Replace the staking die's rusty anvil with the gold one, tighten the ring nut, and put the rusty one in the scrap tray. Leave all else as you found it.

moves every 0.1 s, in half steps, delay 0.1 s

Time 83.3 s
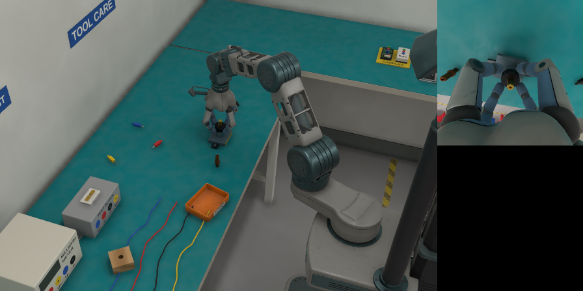C541 R501804629500600500578500563046t500468657i532500658m500533657r467500657e542714576

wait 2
R500490500500496500500
R500474500500490500500
R500456500500480500500
R500442500500472500500
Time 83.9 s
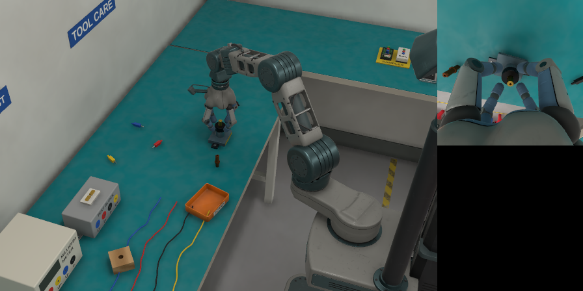C541 R501799629500600500573500568047t500467657i533500658m500533657r467500657e543712575

R500436496502466501500
R503440488503466502500
R504456472508466503500t500505500i495500500m500495500r504500500
R503478454511468505500
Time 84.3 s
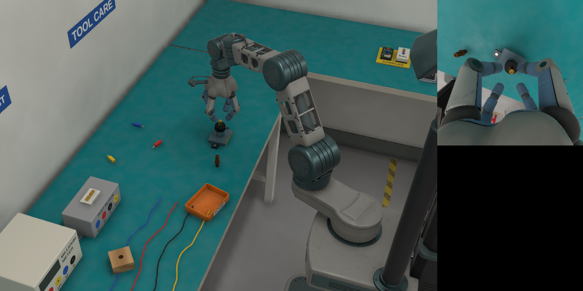C541 R501788627498600503554499584046t500468657i532500658m500532657r467500657e546708569

R502494440514470509500t500505500m500495500
R507502433515472510500t500501500m500499500r501500500
R506504430515472510500t500506498i490500497m500491497r509500498
R504506429515470510500t500501500i499500500m500499500r502500500
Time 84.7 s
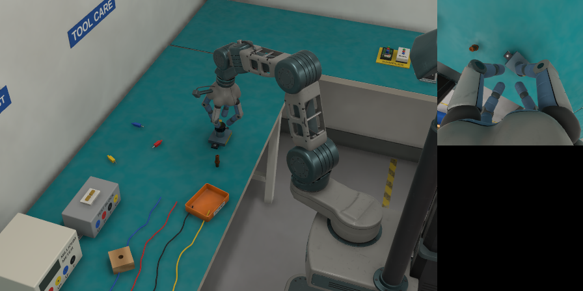C541 R502787615491599511537493592037t500472657i528500657m500528657r471500657e552702558

R506506430515470510500t500504498i493500497m500493497r506500498
R508506432515472510500t500497501i504500501m500503501r498500501
R505508432515472510500t500498501
R504512434515470510500m500504502
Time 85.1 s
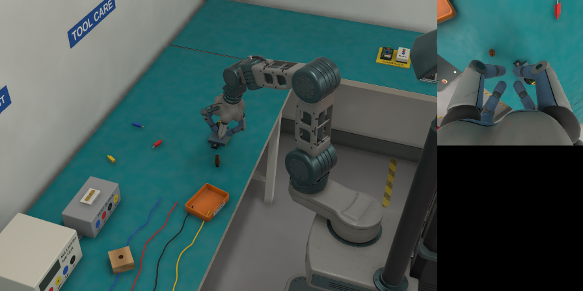C541 R502789599479596521516482597033t500473657i525500657m500525656r474500657e564698540

R503520443515470510500
R500532455514470509500
R497538472512474507500
R495536490508480505500
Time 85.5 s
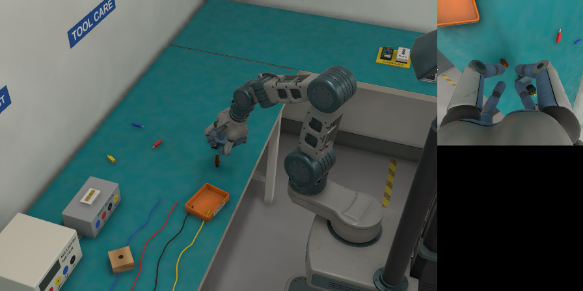C541 R502794590470592525498473596036t500473657i527500657m500527657r473500657e570699534

R496526500505488503500
R497514501
hold
R500500500
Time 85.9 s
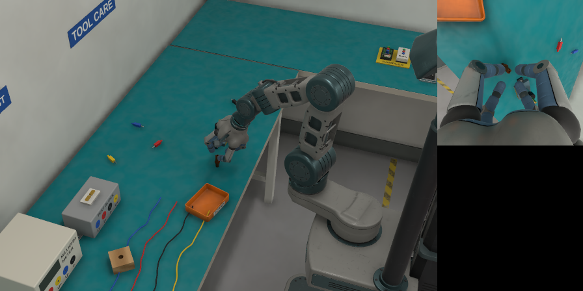C541 R501798590466590526492469595036t500473657i527500657m500527658r473500657e569699535

hold
hold
hold
R501508498t500505500i496500500m500495500r504500500
R503518499
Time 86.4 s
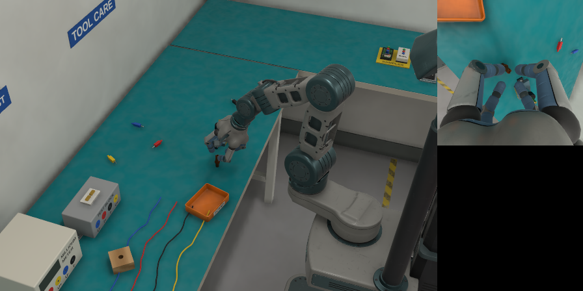C541 R501798590466590526492470595035t500473657i527500657m500527658r473500657e569699535

R495532504t500505500i496500500m500495500r504500500
R489540510t500505500i496500500m500495500r504500500
R487536509t500505500i496500500m500495500r504500500
R491524506t500505500i496500500m500495500r504500500
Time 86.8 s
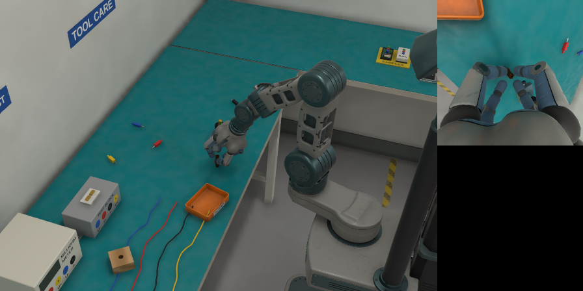C541 R500806591466590526492470595021t500481658i521500657m500520658r479500657e563698540

R495512504t500505500i496500500m500495500r504500500
R496506502t500505500i496500500m500495500r504500500
R497502501t500505500i495500500m500495500r504500500
R500502500t500500499i495500500m500499500r504500500
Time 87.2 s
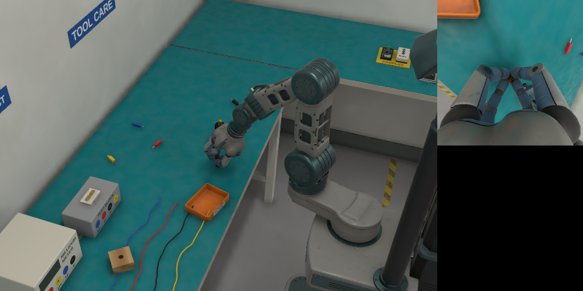C541 R499808592466590526492470595011t500486658i517500657m500516658r483500657e561698542

R500502500t500499499i495500500r504500500
Rt500504498i497500498m500493497r503500498
Rt500511496i488500493m500483492r512500494
Rt500514494i482500489m500479488r517500490
